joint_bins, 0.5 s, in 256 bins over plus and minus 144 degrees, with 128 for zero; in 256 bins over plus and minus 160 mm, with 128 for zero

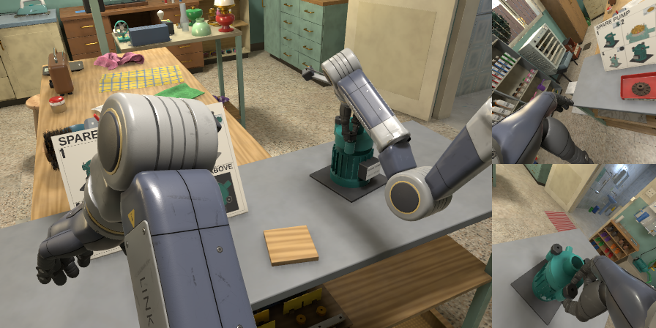R joints 9 34 22 89 -49 -102 56, 429 -486 184, 1 0 -100, -22 -97 0, 17, tips 14 25 124, 15 69 126, 7 45 63, -10 43 56, -22 42 51. L joints 50 66 -55 107 47 -99 35, 513 240 329, 0 0 -100, -100 -3 0, 96, tips 15 12 123, 21 -106 124, 4 -106 125, -13 -107 122, -28 -104 102. Torso joints 661. Base. Camera 224 432 667, 42 -73 -53, -88 -47 -4

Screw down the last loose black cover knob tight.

139 121 130 139 165 138 74 46 128 128 128 128 128 128 128 127 133 128 126 133 128 127 132 128 128 128 128 128 128 128 255 128 128 128 128 128 128 128 128 128 128 128 128 128 128 128 128 128 128 128
